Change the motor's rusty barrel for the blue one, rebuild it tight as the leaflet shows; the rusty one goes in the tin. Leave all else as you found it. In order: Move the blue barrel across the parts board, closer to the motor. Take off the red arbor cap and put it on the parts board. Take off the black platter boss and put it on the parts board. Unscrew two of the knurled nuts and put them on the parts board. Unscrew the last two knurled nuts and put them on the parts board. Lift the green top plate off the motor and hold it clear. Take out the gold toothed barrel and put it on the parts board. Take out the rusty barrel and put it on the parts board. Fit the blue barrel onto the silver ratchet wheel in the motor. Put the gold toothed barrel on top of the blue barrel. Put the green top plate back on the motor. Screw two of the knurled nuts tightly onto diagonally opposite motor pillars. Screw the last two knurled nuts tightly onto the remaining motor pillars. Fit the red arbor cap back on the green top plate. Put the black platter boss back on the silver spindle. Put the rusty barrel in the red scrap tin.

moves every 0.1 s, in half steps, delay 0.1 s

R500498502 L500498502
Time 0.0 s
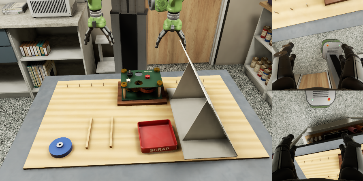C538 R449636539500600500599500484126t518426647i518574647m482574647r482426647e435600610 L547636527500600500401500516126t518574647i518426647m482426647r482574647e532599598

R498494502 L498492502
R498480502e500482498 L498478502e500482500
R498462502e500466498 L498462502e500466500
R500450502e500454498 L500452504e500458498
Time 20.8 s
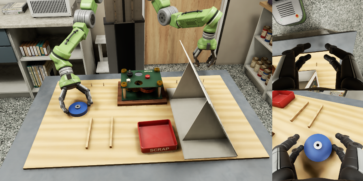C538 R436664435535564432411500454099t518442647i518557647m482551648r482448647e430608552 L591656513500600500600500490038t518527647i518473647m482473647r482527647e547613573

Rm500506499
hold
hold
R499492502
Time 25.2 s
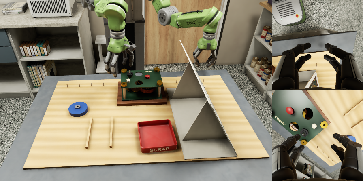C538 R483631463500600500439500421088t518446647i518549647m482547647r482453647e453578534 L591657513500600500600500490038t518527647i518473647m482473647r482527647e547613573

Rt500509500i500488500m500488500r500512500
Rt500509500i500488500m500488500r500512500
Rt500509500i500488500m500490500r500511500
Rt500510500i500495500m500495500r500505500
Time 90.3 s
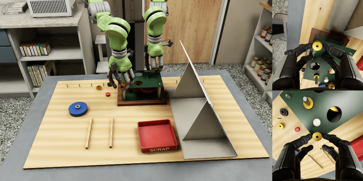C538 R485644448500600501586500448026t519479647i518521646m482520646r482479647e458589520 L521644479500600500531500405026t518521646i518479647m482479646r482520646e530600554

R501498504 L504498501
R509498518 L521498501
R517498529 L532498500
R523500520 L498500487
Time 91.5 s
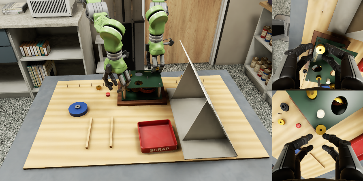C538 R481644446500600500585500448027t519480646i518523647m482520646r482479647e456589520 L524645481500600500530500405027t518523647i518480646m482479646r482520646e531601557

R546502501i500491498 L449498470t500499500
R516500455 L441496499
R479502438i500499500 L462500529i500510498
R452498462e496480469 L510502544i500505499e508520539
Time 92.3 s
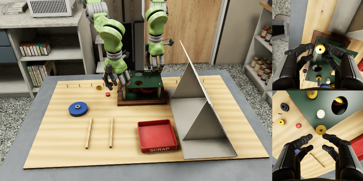C538 R480645446500600500585500448028t518480646i518523647m482520646r482479647e456590520 L524645481500600500530500405027t518523647i518479646m482479646r482520646e531602557

R544502500i500491498 L451496470t500499500
R516500455i500496499 L441496499t500501500
R480502436i500499500 L463500527t500501500i500509499
R454498461 L511502542i500504499
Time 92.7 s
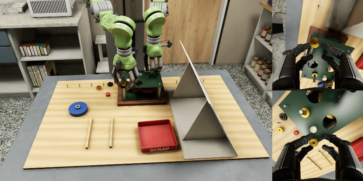C538 R489644449499600501586501449029t519476647i518521646m482520646r482479647e460588519 L519644477500600500531500405028t518520647i518476647m482479646r482520646e528600551

R456498504t499510498 L550500534
R483498551t500503499 L558500505
R521494568 L537500477t501494498i500499500
R545496543t500499500 L490496463
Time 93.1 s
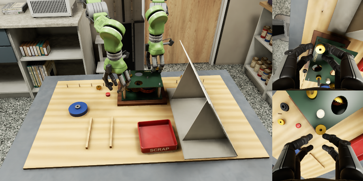C538 R481645447500600501586500448027t518480646i518523647m482520646r482479647e456589520 L524645481500600500530500405027t518523647i518480646m482479646r482520646e531601557

R543500498i500491498 L449498470t500499500
R514500452i500497499 L441498499
R480502436 L465500528i500509499
R455498464 L511500542i500504499
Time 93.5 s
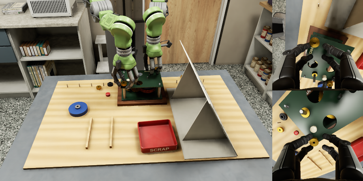C538 R489644449499600501586501449029t519475647i518521647m482520646r482479647e460587519 L519644477500600500531500405029t518521646i518476647m482479646r482520646e528599551

R458498507t499509498 L552500535i500501500
R485498550t500503500e483538543 L558500505e514502513
R519494568t500501500 L533500477
R543498542 L486496461
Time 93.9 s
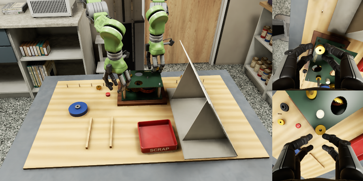C538 R481644447500600500586500448027t518480646i518522647m482520646r482479647e456589520 L524645481500600500531500405027t518522647i518480646m482479646r482520646e531601557

R541502497t500499500i500492498 L450498466
R514500452 L450498491
R482500437i500499500 L478500514i500509498
R470498464 L506500521
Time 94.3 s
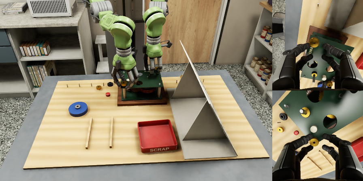C538 R489644450499600500586501448026t518479646i518521646m482520646r482479647e460588519 L520644476500600500531500405031t518521647i518473648m482479646r482520646e529598551

R477498505t499509498e492500497 L520500515i500501500e508516509
R492498529i500501500 L517498512e504514499
R507494530t500501500 L509496510
R508498520
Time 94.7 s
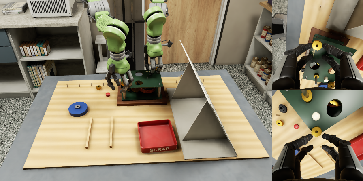C538 R483644445500600501586501448025t518480646i518520646m482520646r482479647e457587518 L521645479500600500531500405026t518521647i518479647m482479646r482520646e530601554

hold
hold
hold
R499498502
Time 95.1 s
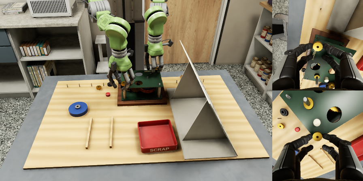C538 R485644448500600500586500448026t518479646i518521646m482520646r482479647e458588520 L522644479500600500531500405026t518521647i518479647m482479646r482520646e530601554

hold
hold
hold
R501496504t500502500i500498500m500498500r500503500 L499496502t500497500i500503500m500502501r500498501
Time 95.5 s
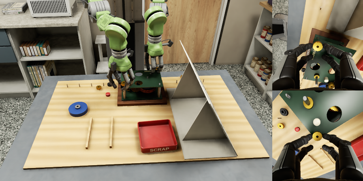C538 R485644448500600501586500448026t518479646i518521646m482520646r482479647e458588520 L521644479500600500531500405026t518521647i518479647m482479646r482520646e530601554

R501494504t500505500i500496500m500496500r500505500 L499494502t500495500i500505500m500504501r500496501
Ri500496500r500505500 Lt500495500i500505500m500504500
R501496503t500499500i500499500m500496500r500504500 Lt500499500i500502500r500498500
Rt500505498i500493498m500495498r500506498 Lt500491496i500514494m500512495r500488495
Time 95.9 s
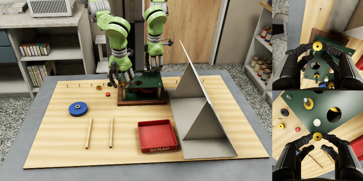C538 R485644448500600501586501448023t518481647i518520647m482518646r482483647e458587520 L521644479500600500531500405022t518518647i518480647m482482647r482517647e530601554

Rt500514494i500481492m500484493r500517492e501512498 Lt500482492i500526488m500523490r500477489
R499496502t500523490i500471486m500474487r500527486 Lt500476488i500533482m500529484r500471483
R499494502t500524489i500470485m500476487r500524486 L499494502t500477489i500532484m500520489r500480489
R499490502t500524489i500470485m500481490r500519490 L499490502t500476489i500533484m500519490r500481490
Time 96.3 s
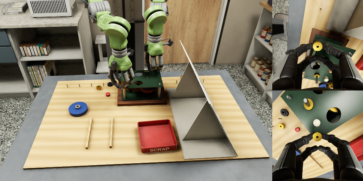C538 R485644448500600500586500448020t518482646i518517646m482506642r482495642e458588520 L521644479500600500531500405019t518517646i518482646m482494642r482505642e530601554

R501488504 L501488504
R501484504i500469485r500518490 L501486504
R499484504 L499482502
R499482502 L499482502
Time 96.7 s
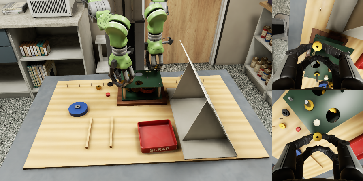C538 R485641448500600500586500448019t518483646i518517646m482506642r482496642e458587520 L522642480500600500531500405019t518516646i518482646m482495642r482505642e530599554

R499482502 L499482502
R499484502 L499486502
R499490502 L499490502
R499494504
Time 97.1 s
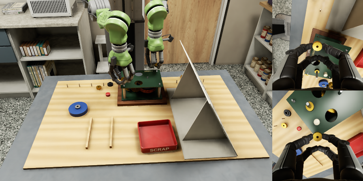C538 R485638448500600500586500448019t518483646i518518646m482506642r482496642e458586520 L521638480500600500531500405019t518516646i518481646m482495642r482505642e530597553

L499496502
hold
Li500534482m500519489r500481489
hold
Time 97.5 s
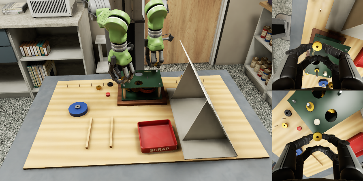C538 R485638448500600500586500448019t518483646i518518646m482506642r482496642e458585520 L521638479500600500531500405019t518516646i518482646m482495642r482505642e530597553

hold
R490498505498506499500 L508498509
R478498507498514499500 L515498518e507494511
R467498510500524500500e484512505 L524498527e509492522
R456498512500534500500e492514499 L533498534e513496530
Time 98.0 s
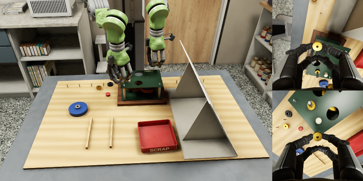C538 R482637448500600500582500443019t518483646i518518646m482506642r482496642e456586521 L524637481500600500531500405019t518516646i518482646m482495642r482505642e530597555

R435506518500548500500 L551504547
R417510520500562500500 L565512556
R409530526500570500500 L565542552
R411546526500572500500 L553570537e511536536
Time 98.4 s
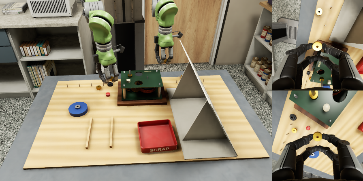C538 R470639451500600500559500420019t518483646i518518646m482506642r482496642e450590525 L533639490500600500531500405019t518516646i518482646m482495642r482505642e534598564

R416562524502568501500 L533592522e506536525
R423568520502564501500e482520511 L512596508e501540515
R432570519499558502500e474526527 L503584503501500498500e501524504
R442566520497552501500 L499564502
